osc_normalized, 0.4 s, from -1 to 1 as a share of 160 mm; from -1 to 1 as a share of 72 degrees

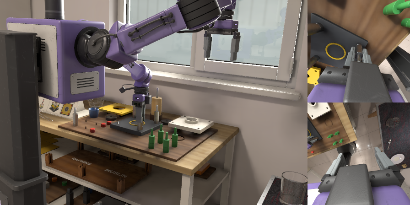R 449 -400 419, 0 0 -100, 0 -100 0, 94. L 476 -4 88, 0 0 -100, -92 -40 0, 24. Base. Camera -537 -947 515, 74 63 -24, 66 -75 4

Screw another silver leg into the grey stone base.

[0.000, 0.000, 0.000, 0.000, 0.000, 0.000, -1.00, -0.003, 0.000, -0.001, -0.001, -0.004, -0.688, 1.00, 0.000, 0.000, 0.000]
